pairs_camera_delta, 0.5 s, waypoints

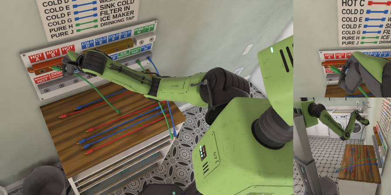R -325 -101 871, -65 51 56, -19 -83 53, 0, tips 18 38 106, 19 53 108, 7 45 63, -10 44 55. Base. Camera 1904, 13 -59 -80

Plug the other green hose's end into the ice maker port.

position x=+14 y=-39 z=-30 rotation rx=-1.4 ry=+3.0 rz=+4.2 thumb thumb_x=+2 thumb_y=+12 thumb_z=-7 index index_x=+3 index_y=-13 index_z=-8 middle middle_x=+0 middle_y=+1 middle_z=-2 ring ring_x=-1 ring_y=+1 ring_z=-1 | base forward=+0 left=+0 turn_left=+0.0
